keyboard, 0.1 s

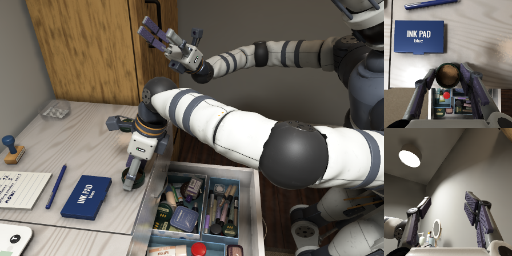R -76 231 682, -47 -70 -53, -76 1 65, 74. L -136 500 491, -34 94 4, 11 0 99, 54. Camera 812, 0 60 80, 100 -1 0

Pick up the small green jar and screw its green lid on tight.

R> d1 f2 j1 L> r2 x4
